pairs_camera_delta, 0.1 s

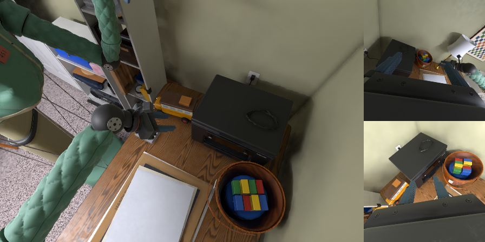R -47 4 648, 73 3 68, 42 77 -49, 45. L -146 -433 634, 76 65 -3, -53 60 -59, 110. Camera 1121, -4 -48 -88

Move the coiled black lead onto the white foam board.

R: position x=+25 y=-4 z=+14 rotation rx=+0.1 ry=-0.3 rz=+1.9 | L: position x=+0 y=+0 z=-1 rotation rx=-0.1 ry=+0.1 rz=+0.0
